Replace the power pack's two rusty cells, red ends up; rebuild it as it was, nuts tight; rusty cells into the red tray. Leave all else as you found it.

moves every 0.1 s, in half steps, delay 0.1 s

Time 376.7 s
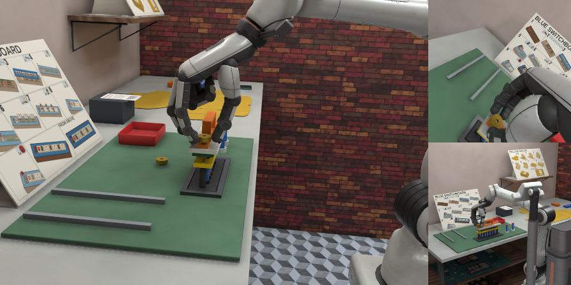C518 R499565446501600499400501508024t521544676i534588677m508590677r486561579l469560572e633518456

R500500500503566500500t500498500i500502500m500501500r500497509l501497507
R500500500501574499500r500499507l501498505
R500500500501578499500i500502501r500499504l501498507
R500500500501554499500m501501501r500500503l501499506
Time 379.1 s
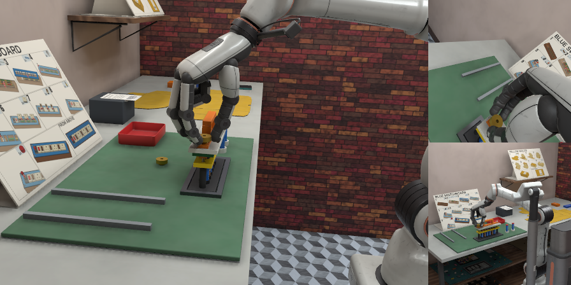C518 R499565446500600502409501459019t522545677i534585678m509587679r486558582l469558574e627518455

R500498503499434499500t499502499r499501502l501499502
R501498501497452500500t499502499m500498499r500500504l501499504
R501498501497478500500i500499499r500499504l500499504
Rt498504499i500498499m500498499r500499503
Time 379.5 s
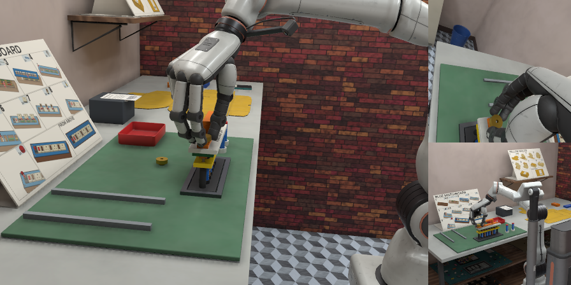C518 R499565446499600501432500427020t522544676i533585678m509586678r486559585l470558577e618518456

Rt498505499m500497499r499500500l501500500
Rt499507498i500497499m500496498r500501498l501500498
Rr500501496l501501497
R501498501500502500500t499505499m500497499r500500498
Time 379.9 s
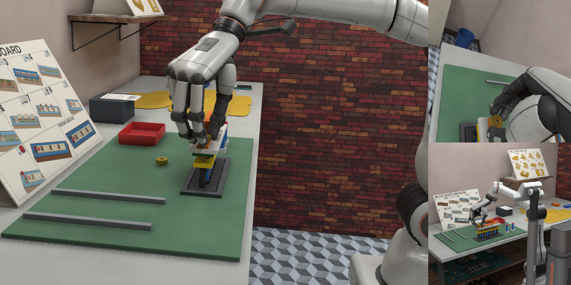C518 R499565446500600501433500426019t522545676i534585678m509586678r486559585l470557577e618518456

R501498501500506500500t500501500i500499500m500499500r500500501l500500501
R501498501500514500500t500499500i500501500m500501500r500500503
R501498501500536500500t500498500i500502500m500501500l500499502
R501498501500556500500t500498500i500503500m500502500
